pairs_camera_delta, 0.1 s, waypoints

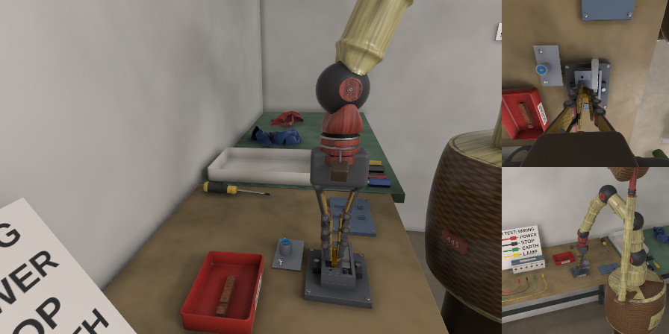R 152 143 569, 3 96 27, 98 3 -20, 9. Camera 412, -4 -93 -36

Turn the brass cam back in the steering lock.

position x=+0 y=-1 z=-3 rotation rx=+1.6 ry=-13.4 rz=-5.0 grip=-9
